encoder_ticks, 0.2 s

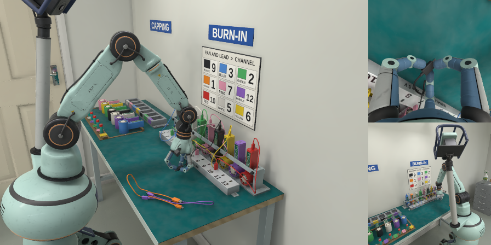R joints 15 25 112 2 41 -125, 375 -115 41, -14 2 -99, -30 95 6, 16, tips 0 -17 132, 14 8 131, -13 8 132. Torso joints 208. Base. Camera -134 -1077 683, 45 81 -37, 87 -49 -1
2223,2327,3327,2075,2520,627,16,0,-17,132,14,8,131,-13,8,132,208,0,0,2048

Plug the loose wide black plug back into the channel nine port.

2212,2277,3343,2039,2528,761,1,0,-15,131,12,7,129,-9,5,130,208,0,0,2048
